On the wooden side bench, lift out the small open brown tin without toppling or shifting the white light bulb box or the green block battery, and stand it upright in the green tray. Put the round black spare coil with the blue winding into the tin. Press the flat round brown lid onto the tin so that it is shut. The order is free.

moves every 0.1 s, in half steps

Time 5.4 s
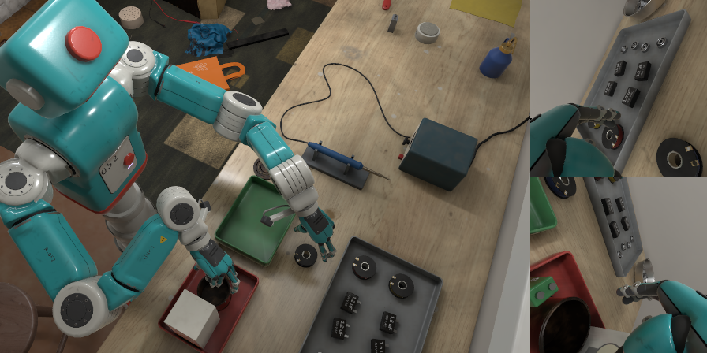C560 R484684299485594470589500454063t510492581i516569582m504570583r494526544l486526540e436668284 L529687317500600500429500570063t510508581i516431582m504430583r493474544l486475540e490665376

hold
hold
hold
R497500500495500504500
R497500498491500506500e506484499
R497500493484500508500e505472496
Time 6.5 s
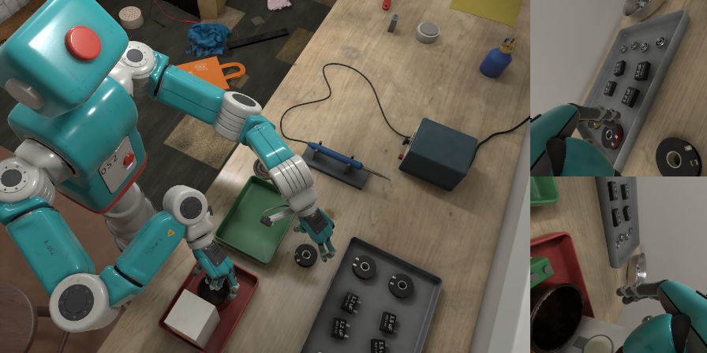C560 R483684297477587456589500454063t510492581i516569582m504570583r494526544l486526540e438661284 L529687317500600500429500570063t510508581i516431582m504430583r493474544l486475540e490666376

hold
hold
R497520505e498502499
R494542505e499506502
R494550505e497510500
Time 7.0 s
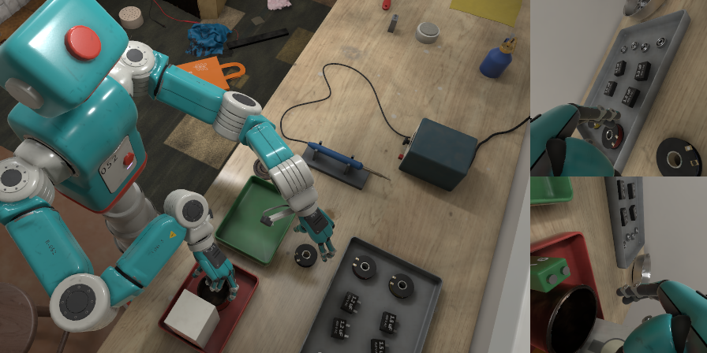C560 R483688297477586456589500454063t510492581i516569582m504570583r494526544l486526540e438661283 L529687317500600500429500570063t510508581i516431582m504430583r493474544l486475540e490665376

R495550504e499510502
R496544502e499510502
R496536502e499512502
R498520503
hold
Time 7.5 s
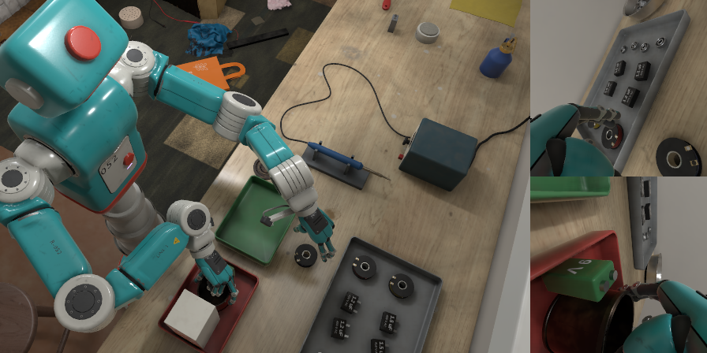C560 R483699298477587456589500454063t510492581i516569582m504570583r494526544l486526540e437664284 L529687317500600500429500570063t510508581i516431582m504430583r493474544l486475540e490665376

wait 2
Rt500507501i500493501m500495500
hold
Ri500494500m500495500
Rt500501500i500501500m500495500
Rt500499500m500495500
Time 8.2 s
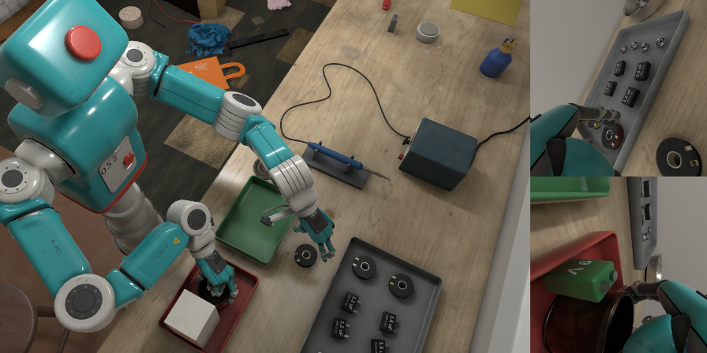C560 R483699298477587456589500454058t510497582i516565583m504564583r494526544l486526540e437664284 L529687317500600500429500570063t510508581i516431582m504430583r493474544l486475540e490665376

Rt500501500i500498500m500499500
Rt500512501i499493500m500497500r500500499l500500499
Rt500522501i499489501m500493500r500500498l500500498
Rt500526499i499488500m500489499l501500498
Rt501524499r500500498
R497490500i499486500m500488499r500500498l501500498
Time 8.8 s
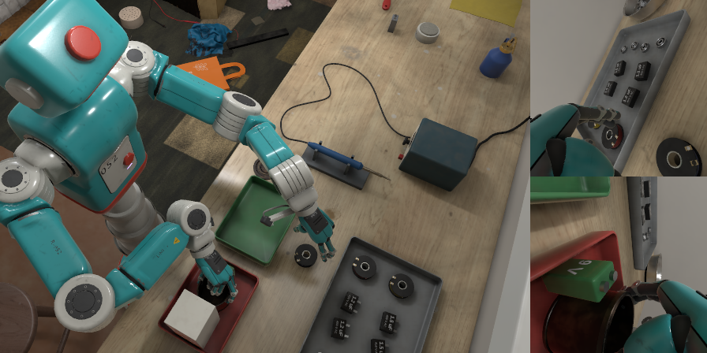C560 R483699298477587456589500454054t510500582i516563583m504564583r494526542l486526538e437664284 L529687317500600500429500570063t510508581i516431582m504430583r493474544l486475540e490665376

R499472502
R499454504r500500498e507474500
R499444504e508454499
R502442511500496500500r500500498l500500498e512444504
R509446526500492500500e516442509
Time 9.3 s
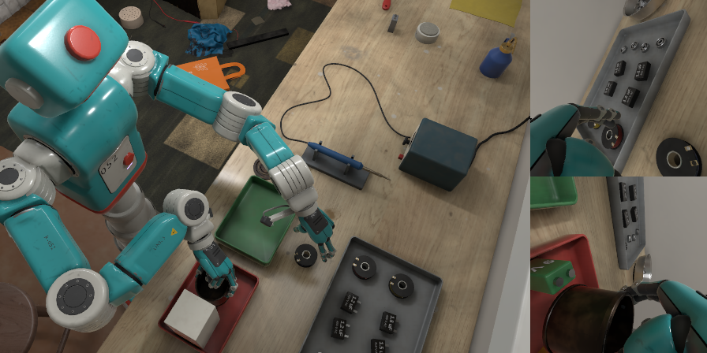C560 R483688298477587455589500455054t510500583i516563583m504564583r494526539l486526536e439655283 L529687317500600500429500570063t510508581i516431582m504430583r493474544l486475540e490665376

R519462545500484500500e529446525
R531486568500476500500e540464538
R538502585500470500500e546486549
R542510590500466500500e544502555
R543512592500464500500
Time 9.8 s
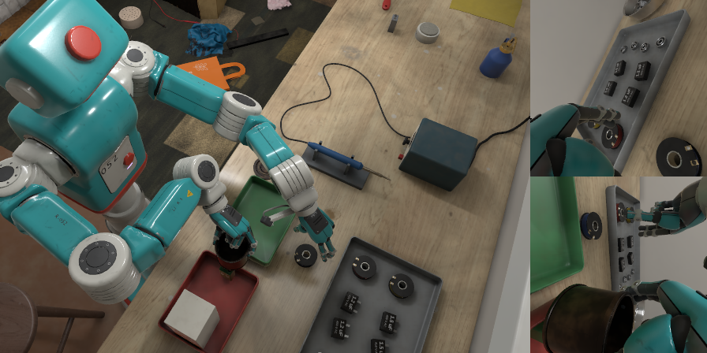C560 R492684316488587451597501476054t510500583i516563583m504564583r494526538l486526534e449647294 L529687317500600500429500570063t510508581i516431582m504430583r493474544l486475540e490665376

R540512592501464498500
R538514585501468498500
R533522575501472498500
R522530552500480500500e515532535
R508534523500490500500e506540516
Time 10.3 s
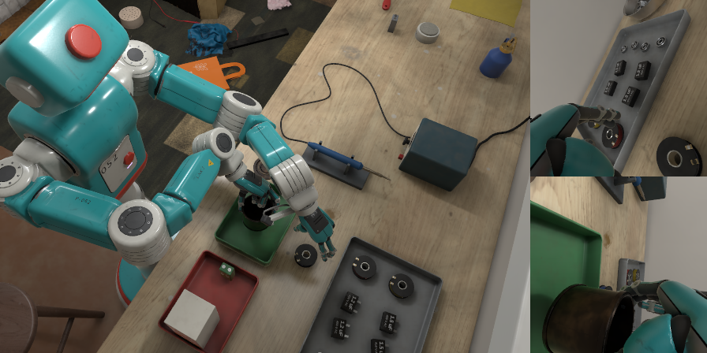C560 R502689336501587450600500502054t510500583i516563583m504564583r494526538l486526534e456652308 L529687318500600500429500570063t510508581i516431582m504430583r493474544l486475540e490665376

R499526504e499536502
R496512499e498518499
hold
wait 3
R497498498
hold
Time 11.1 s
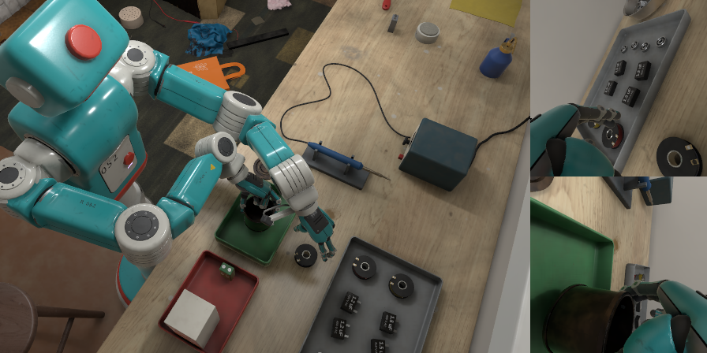C560 R503693337502587450600500504054t510500583i516563583m504564583r494526538l486526534e456656309 L529687318500600500429500570063t510508581i516431582m504430583r493474544l486475540e490665376

R497498498
hold
hold
R496512499
R496526499
R496526499
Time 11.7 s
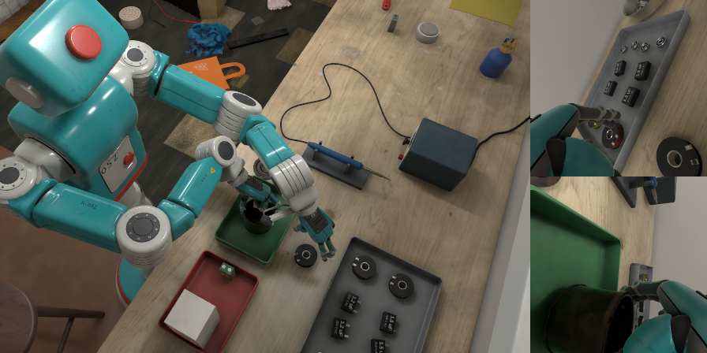C560 R503697337502587450600500504054t510500583i516563583m504564583r494526538l486526534e456658308 L529687318500600500429500570063t510508581i516431582m504430583r493474544l486475540e490665376

R497520500
R497510500
hold
hold
Rt501511501i499493501m500494500 L496512502
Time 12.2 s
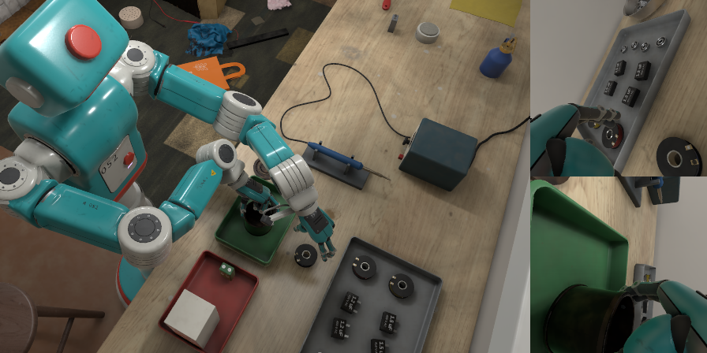C560 R503699337502587450600500504054t510500583i516563583m504564583r494526538l486526534e456660309 L529687318500600500429500570063t510508581i516431582m504430583r493474544l486475540e490665376

Rt500499500i500499500m500499500 L494526501
Rt500498500i500502500m500502500 L493538503501502498500
Rt500497500i500504500m500505500 L493546503
Rt500496499i500507499m500506500r500500501l500500501 L494540501
R497494498t500496499l500500503 L494528501
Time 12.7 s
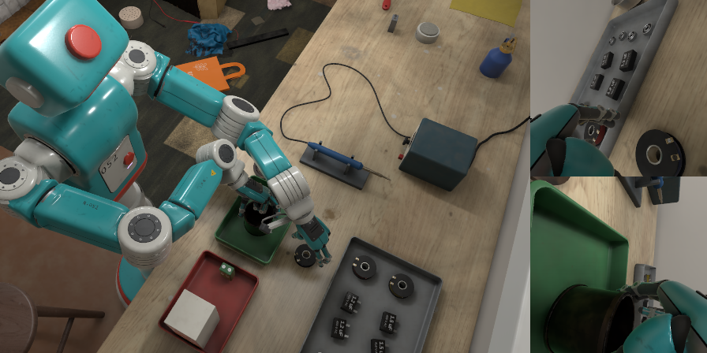C560 R503699337502587450600500504063t510495582i516569582m504569583r494526539l486526535e456660309 L528698318500600500429500571063t510508581i516431582m504430583r493474544l486475540e489670377

R497482498i500502500m500502500r500500503 L494514501
R497466498 L496504502
R493452495501500498500l500500501
R488444486503502500500r500500501l500500501
R470444467508506499500r500500501l500500501
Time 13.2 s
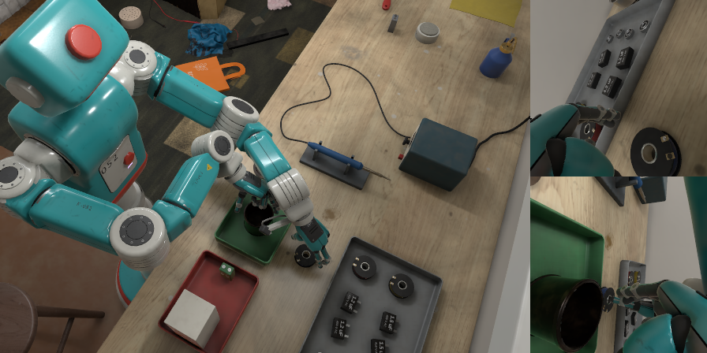C560 R501688335501588452600500503063t510493581i516569582m504570583r494526541l486526538e456655306 L528699318500600500429500571063t510508581i516431582m504430583r493474544l486475540e489671377

R452450447513510499500r500500501l500500501e469474437
R442452437516512499500r500500502l500500501
R438454435517514500500l500500501
R442456437517512500500
R449460444514512500500
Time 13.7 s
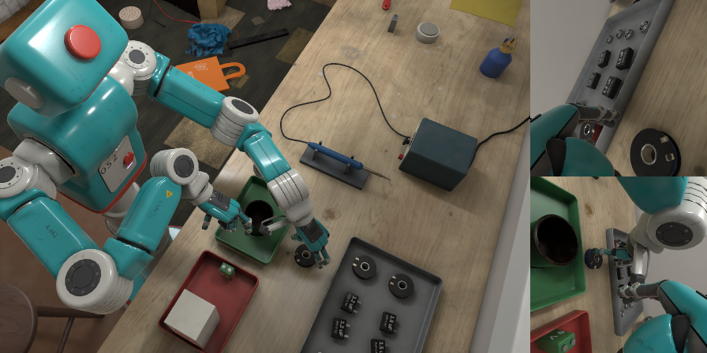C560 R487676319498594465600499492063t510492581i516569582m504570583r494526543l486526539e444650288 L528699318500600500429500571063t510508581i516431582m504430583r493474544l486475540e488671377

R460470460510510500500
R472480473506506499500
R485490487
hold
hold
hold
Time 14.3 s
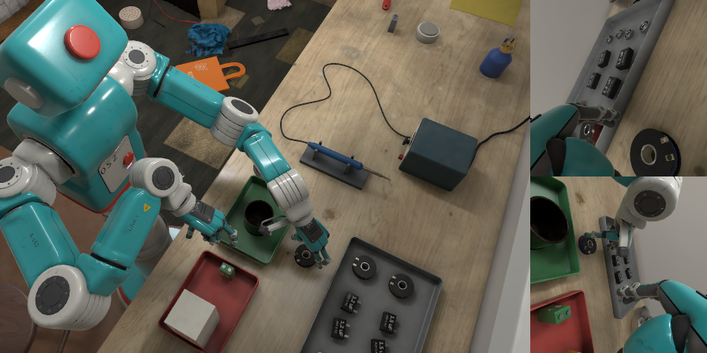C560 R482673314497595469599499489063t510492581i516569582m504570583r494526543l486526539e437649282 L528699318500600500429500571063t510508581i516431582m504430583r493474544l486475540e488671377

hold
R499498502502500501500
R498500503
R498500503
hold
hold
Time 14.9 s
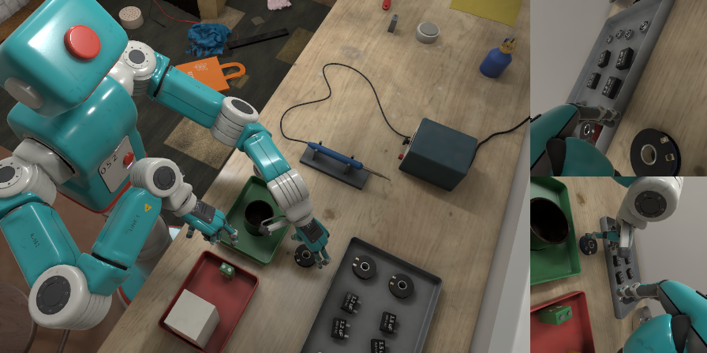C560 R482673314497595470599500489063t510492581i516569582m504570583r494526543l486526539e437649282 L528699318500600500429500571063t510508581i516431582m504430583r493474544l486475540e488671377

L496510502t500495501i500503501m500501500
L496522502499498502500t500489503i500506502m500504501r500499499l500499499
L495524504t500496501i500503501m500502500
L495520504t500491501i500505501m500505500
L496518502t500501500i500499500m500500499
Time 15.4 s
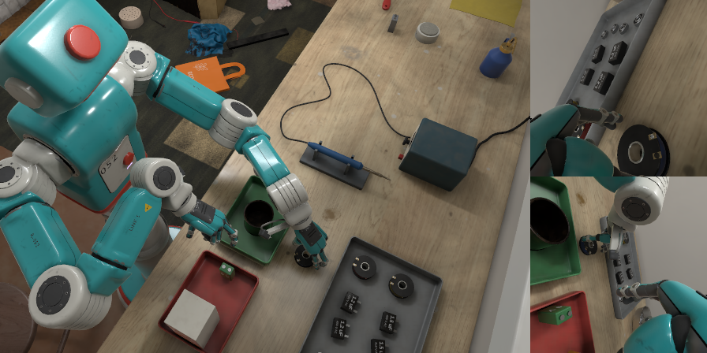C560 R482673314497595470599500489063t510492581i516569582m504570583r494526543l486526539e437649282 L528704318500600500429500570056t510500583i516436584m504433583r493473543l486474539e488673377

L496516502t500493500i500502500m500504500
Lt500505499i500496499m500499500r500500501
L496502502t500500499m500503500
Lt500507499i500498499m500499500
hold
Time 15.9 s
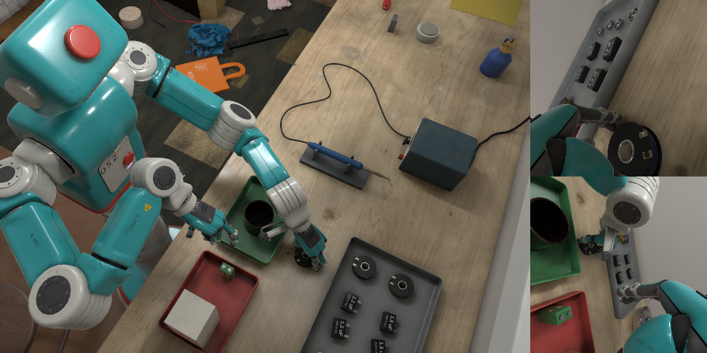C560 R482673314497595470599500489063t510492581i516569582m504570583r494526543l486526539e437649282 L528706318500600500429500570055t510500583i516434583m504436583r493473544l486474539e487674376

Lt500498499i500503499m500505500
Lt500497500i500504500m500505500
Li500504500m500505500
Lt500496500i500505500m500505500
Lm500505500
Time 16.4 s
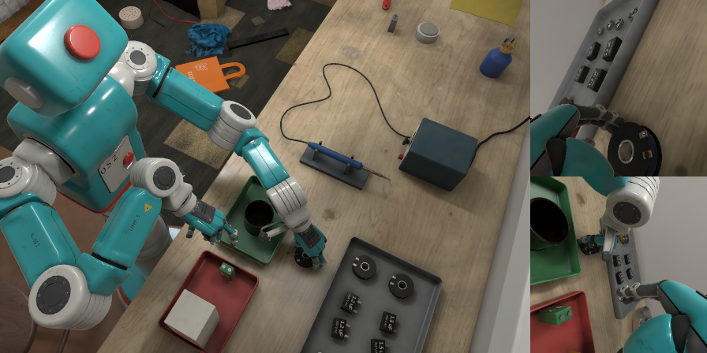C560 R482673314497595470599500489063t510492581i516569582m504570583r494526543l486526539e437649282 L528706318500600500429500570050t510500582i516439583m504440583r493473544l486474539e487674376

Li500504500m500505500
Lt500497500i500505500m500505500
Lt500501500i500505500m500500499
Li500505500m500499500
Lt500498500i500501500m500502500
Lt500488500i500503500m500506500r500500499
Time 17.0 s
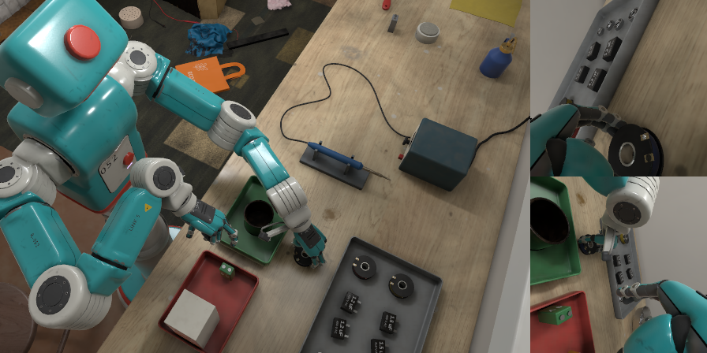C560 R482673314497595470599500489063t510492581i516569582m504570583r494526543l486526539e437649282 L528706318500600500429500570043t510498582i516446583m504445583r493473544l486474539e487674376

Lt501481498i499506499m500509498r500500498l500500498
L498494503t501480498i499508499m500509498
L498480503i499509499m500510498r500500498l501500498
L495464504i499510499m500511498r500500498
L485448511t501481497l501500498
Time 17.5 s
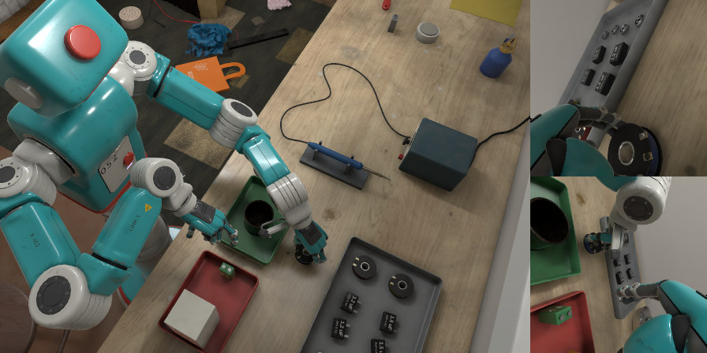C560 R482673314497595470599500489063t510492581i516569582m504570583r494526543l486526539e437649282 L528701318500600500429500570039t510495582i516446583m504446583r493473541l486474537e488673377

L473440520i499509499r500500498
L458436532
L446436542
L434442552r500500498l500500499
L429454555500500500500
